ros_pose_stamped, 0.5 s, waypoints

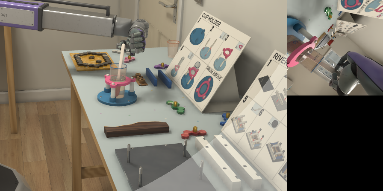R 728 -278 184, -69 -72 -2, 72 -69 0, 0, tips 17 36 105, 19 57 104, 7 33 70, -8 29 64, -17 31 56. Base. Camera 818 -1889 659, 0 93 -37, 100 2 4
pose: {position: {x: 0.7277, y: -0.2781, z: 0.1841}, orientation: {x: 0.655, y: 0.281, z: -0.645, w: 0.276}}
gripper: {position: 0.0000}
thumb: {thumb_x: 0.0173, thumb_y: 0.0362, thumb_z: 0.1046}
index: {index_x: 0.0190, index_y: 0.0574, index_z: 0.1035}
middle: {middle_x: 0.0068, middle_y: 0.0328, middle_z: 0.0700}
ring: {ring_x: -0.0076, ring_y: 0.0293, ring_z: 0.0635}
little: {little_x: -0.0171, little_y: 0.0313, little_z: 0.0564}
base: {forward: 0.0000, left: 0.0000, turn_left: 0.000}

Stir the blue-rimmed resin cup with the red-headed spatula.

pose: {position: {x: 0.6996, y: -0.2899, z: 0.1843}, orientation: {x: 0.655, y: 0.283, z: -0.643, w: 0.277}}
thumb: {thumb_x: 0.0179, thumb_y: 0.0396, thumb_z: 0.1017}
index: {index_x: 0.0202, index_y: 0.0518, index_z: 0.1002}
middle: {middle_x: 0.0068, middle_y: 0.0329, middle_z: 0.0700}
ring: {ring_x: -0.0079, ring_y: 0.0294, ring_z: 0.0625}
little: {little_x: -0.0166, little_y: 0.0310, little_z: 0.0573}
base: {forward: -0.0002, left: 0.0002, turn_left: 0.000}
